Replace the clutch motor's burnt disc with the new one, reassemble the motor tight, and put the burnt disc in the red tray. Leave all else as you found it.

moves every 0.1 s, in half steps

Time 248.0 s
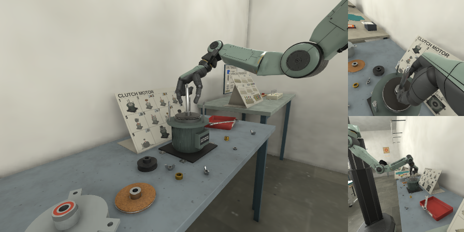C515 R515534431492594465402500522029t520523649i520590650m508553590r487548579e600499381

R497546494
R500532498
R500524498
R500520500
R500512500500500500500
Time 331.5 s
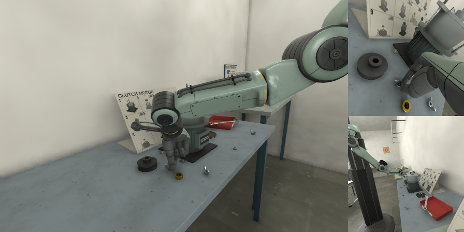C515 R497583385500600500527500596000t520546649i522568650m508552590r487548580e574499340

Rt499504500i500495500
Rt500502499i500497499
Rt501506497i501493497m500500497r500500497
Rt502511495i502489495m500499496r500500496
Rt501512496i502489496m500500496
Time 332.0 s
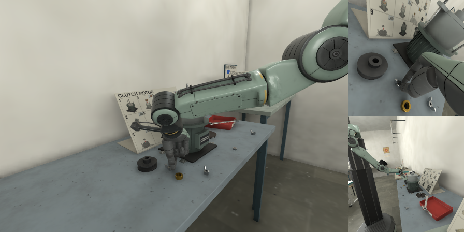C515 R497583385500600500527500596000t520547648i522566650m508552587r487549577e574499340

R500496500m500500496r500500497
R500488500m500500496r500500497
R500480500m500500496r500500497
R500472500t501510497m500500496r500501497
R501458506500496500500m500500496r500501497
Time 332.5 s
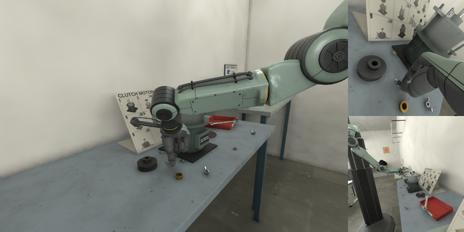C515 R497579385500600500527500596000t520548648i522566650m508552581r487549572e575500340

R500438514500492498500
R501418524500490498500m500501497r500501497
R500402532500488500500
R501396540500488500500
R500394546500486500500m500501499r500502498
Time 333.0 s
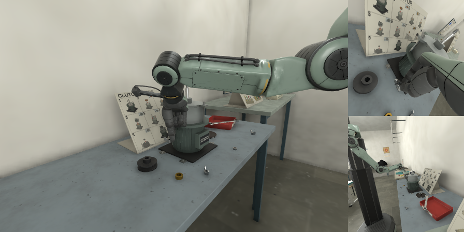C515 R497556392500600500517500599000t520548648i522566650m508553577r487550569e580504342

R500396550500486500500
R501398557500486498500
R500404563500486498500
R501412571500488500500
R501426573500488500500
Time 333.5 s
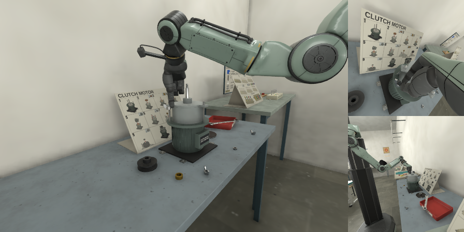C515 R498529409500600500504500600000t520548648i522566650m508554576r487552567e577500350

R501452569500490500500
R500476559502492500500
R500492544502494500500
R500504528
R502512518500498500500
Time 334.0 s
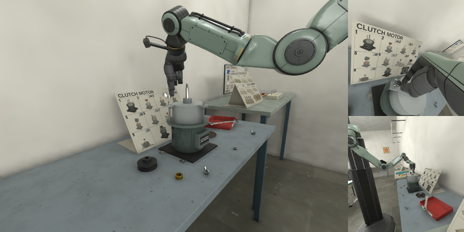C515 R498523423500600500497500600000t520548648i522566650m508554576r487552567e576496358

R501510510
hold
hold
hold
R500500498
R501502496
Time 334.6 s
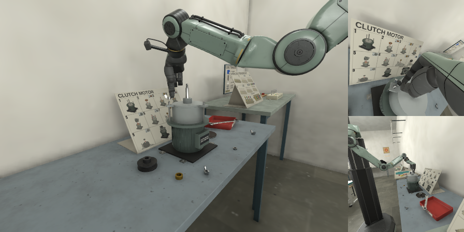C515 R498524424500600500496500600000t520548648i522566650m508554576r487552567e576496359

R500504498
R500506500
R500508500
R500508500
R500508500
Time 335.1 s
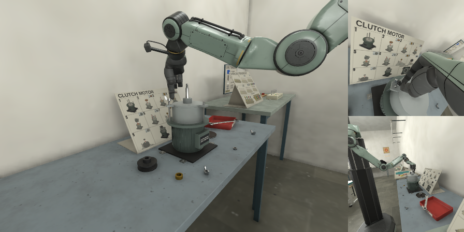C515 R498526424500600500496500600000t520548648i522566650m508554576r487552567e576496358

R500506498
R502504498
R502504500
Rt502510497
hold
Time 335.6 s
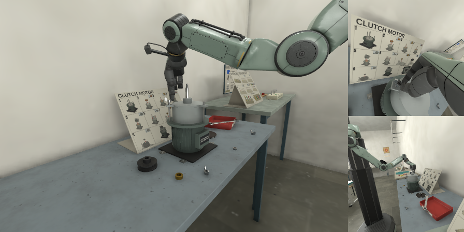C515 R498527424500600500496500600000t520548648i522566650m508554576r487552567e577497358

hold
R500502500t501505498i501494498
R500504500t499500500i500499500
R500506500t500499500i500501500
hold
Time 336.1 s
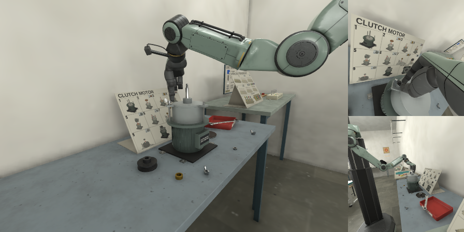C515 R498528424500600500496500600000t520547648i522567650m508554576r487552567e577497358

Rt500499500i500501500
Ri500501500
Rt500495500i499505500m500500501r500500501
Rt500491500i499509500m500501504r500498505
Rt500488500i498511500m500498508r500496508
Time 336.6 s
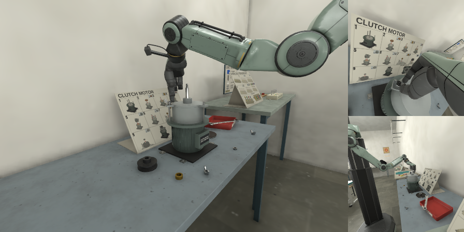C515 R498528424500600500496500600003t520541649i521572650m508554578r487551569e577497358

R500500498t500488500i498511500m500496507r500497508
R497498492t500490500i499510500m500499507r500499506
R494496483i499506500m500500505r500500504
R493494479m500500503r500500503
R494496481t500498500m500500502
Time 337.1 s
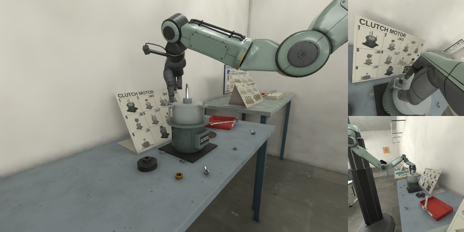C515 R497527421500600500496500600022t519528649i520586650m508552588r487548579e576497357

R497498490
hold
hold
R509500493
R516500484
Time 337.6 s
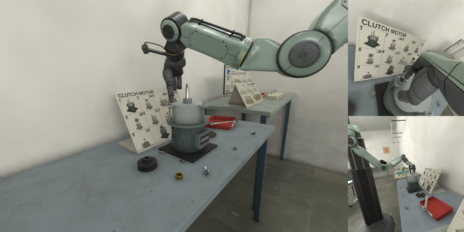C515 R497527419500600500496500600024t519527649i519586650m508552589r487548579e577498356

R517500478
R512500473
R502500472i500496499
R493500475i501495499
R486500480
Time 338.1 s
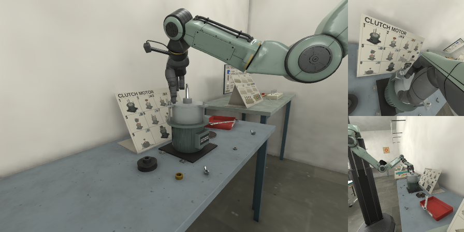C515 R499527414500600500496500600025t519527649i519589650m508552589r487548579e579500352

R480500485i501495499
R475500491i501495500
R474500499
R475500509i500497500
R476500515
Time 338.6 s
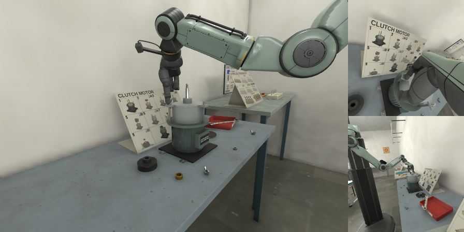C515 R493527412501600500496500600022t519526649i520582650m508552589r487548579e574497353

R481500522
R488500527i500502500
R494500528i499504501
R503502525i499506501
R509502523i499507501
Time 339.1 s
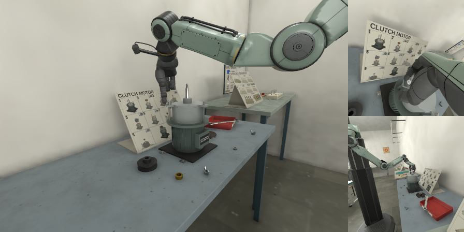C515 R490528418500600500496500600021t519526649i520580649m508552589r487548579e572493356

R516500520i499508501
R523500513i499508501
R528500504
R529500496
R528500489i499502500
